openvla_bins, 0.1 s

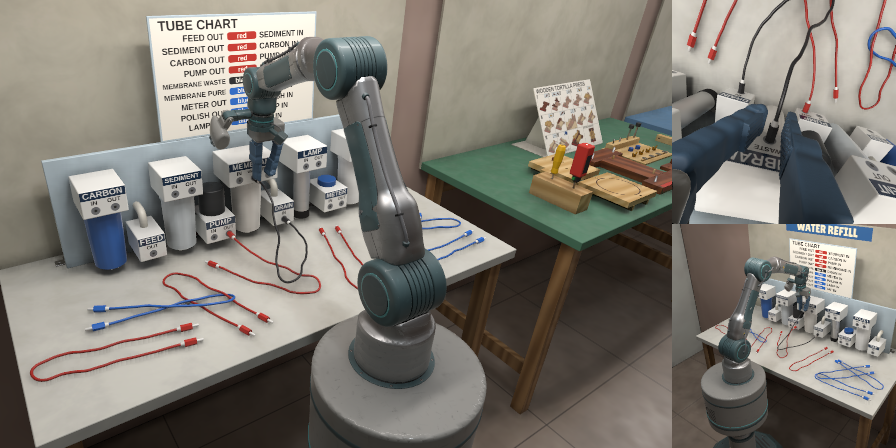R -206 -132 1372, -11 84 52, -81 23 -54, 21. Base. Camera 796, 6 -87 -49

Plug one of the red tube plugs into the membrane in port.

128 136 116 127 123 130 92 128 128 128
